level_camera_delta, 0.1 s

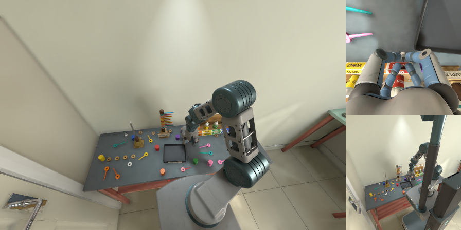R 106 749 464, -2 99 16, -79 -11 60, 22, tips 0 -21 157, 21 0 157, 0 21 158, -21 0 157. Base. Camera 788, 0 73 68, 100 0 0

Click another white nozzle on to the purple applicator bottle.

R500508500500500500490t500504500i496500500m500494499r504500500 B500500500
